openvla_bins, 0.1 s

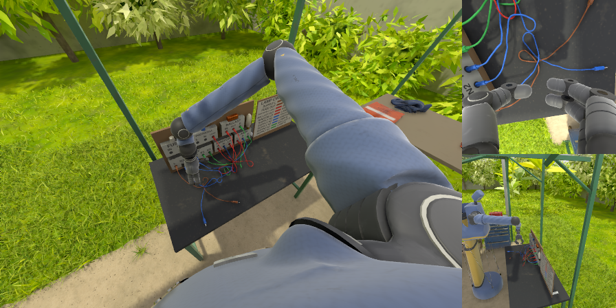R -203 130 881, -5 61 79, 18 78 -59, 24, tips 0 -24 159, 15 22 160, -15 23 160. Base. Head -23 49. Camera 913, 0 -65 -76

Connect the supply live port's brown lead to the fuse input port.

139 129 124 127 109 105 40 128 128 128 128 128 128 128 128 128 128 128 128 128 128
